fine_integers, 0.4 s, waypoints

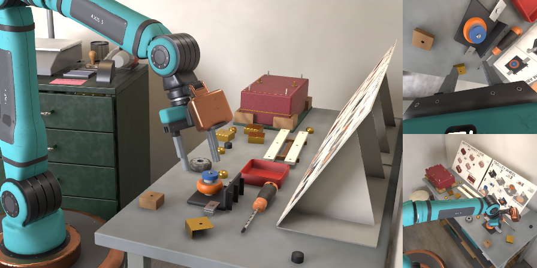R 673 79 910, 35 1 -94, 36 92 15, 56. Camera 1404 -650 1329, -67 67 -33, 70 71 1
67348,7882,91036,5499,27321,1161,5649

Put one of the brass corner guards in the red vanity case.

72666,662,87201,6433,26333,1566,5649
